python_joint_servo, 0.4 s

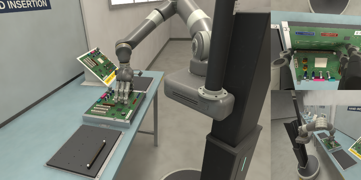R joints 36 62 65 122 -93 64 -67, 488 130 68, -1 1 -100, -56 83 1, 146, tips 0 -87 176, 30 102 172, 0 82 179, -30 99 174. Torso joints 860. Base. Camera -322 658 575, 72 -53 -45, -61 -79 -6
arm.servo_j([0.637, 1.091, 1.127, 2.121, -1.627, 1.123, -1.172])
arm.gripper.move(0.146)
arm.move_thumb(0.000, -0.087, 0.176)
arm.move_index(0.030, 0.102, 0.172)
arm.move_middle(0.000, 0.082, 0.179)
arm.move_ring(-0.030, 0.099, 0.174)
torso.move(0.860)
base.move(0.000, 0.000, 0.000)

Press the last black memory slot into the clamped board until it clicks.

arm.servo_j([0.658, 1.064, 1.183, 2.135, -1.597, 1.162, -1.192])
arm.move_thumb(0.000, -0.085, 0.176)
arm.move_index(0.030, 0.121, 0.159)
arm.move_middle(0.000, 0.084, 0.179)
arm.move_ring(-0.030, 0.123, 0.158)
